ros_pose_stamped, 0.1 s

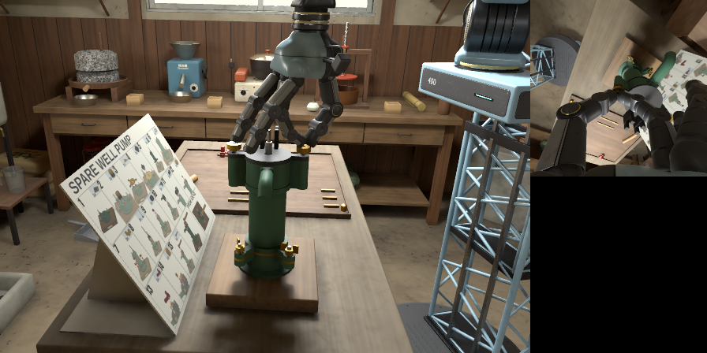R 629 281 1173, 0 -1 -100, 98 20 0, 0, tips 0 -14 174, 30 113 166, 0 7 174, -30 113 166. Base. Camera 859 985 1392, -21 -90 -37, -98 21 2
pose: {position: {x: 0.6294, y: 0.2810, z: 1.1727}, orientation: {x: 0.632, y: 0.775, z: -0.003, w: 0.001}}
gripper: {position: 0.0000}
thumb: {thumb_x: 0.0000, thumb_y: -0.0143, thumb_z: 0.1740}
index: {index_x: 0.0303, index_y: 0.1130, index_z: 0.1659}
middle: {middle_x: 0.0000, middle_y: 0.0071, middle_z: 0.1744}
ring: {ring_x: -0.0303, ring_y: 0.1129, ring_z: 0.1658}
base: {forward: 0.0000, left: 0.0000, turn_left: 0.000}

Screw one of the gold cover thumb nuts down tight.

pose: {position: {x: 0.6285, y: 0.2813, z: 1.1685}, orientation: {x: 0.782, y: 0.623, z: -0.002, w: 0.000}}
gripper: {position: 0.0034}
thumb: {thumb_x: 0.0000, thumb_y: -0.0156, thumb_z: 0.1748}
index: {index_x: 0.0303, index_y: 0.1136, index_z: 0.1654}
middle: {middle_x: 0.0000, middle_y: 0.0115, middle_z: 0.1768}
ring: {ring_x: -0.0303, ring_y: 0.1138, ring_z: 0.1652}
